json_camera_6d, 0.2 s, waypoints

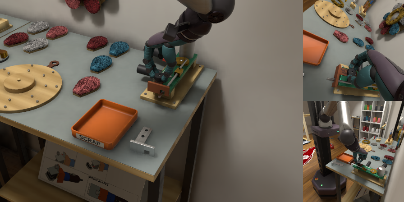R 20 -66 826, -4 80 60, -76 -41 50, 18, tips 16 30 124, 24 61 125, 6 63 125, -10 43 56, -22 42 51. Base. Camera 519, 4 -80 -60
{"arm": {"position": [0.020, -0.066, 0.826], "rotation": [-0.650, 0.438, -0.621, -0.759, -0.415, 0.502], "gripper": 0.018, "thumb": [0.016, 0.030, 0.124], "index": [0.024, 0.061, 0.125], "middle": [0.006, 0.063, 0.125], "ring": [-0.010, 0.043, 0.056], "little": [-0.022, 0.042, 0.051]}, "base": [0.000, 0.000, 0.000]}

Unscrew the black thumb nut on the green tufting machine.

{"arm": {"position": [0.021, -0.068, 0.827], "rotation": [0.442, 0.554, -0.706, -0.896, 0.236, -0.376], "gripper": 0.003, "thumb": [0.015, 0.047, 0.118], "index": [0.022, 0.056, 0.124], "middle": [0.006, 0.055, 0.122], "ring": [-0.010, 0.043, 0.055], "little": [-0.022, 0.042, 0.051]}, "base": [-0.001, 0.000, 0.000]}
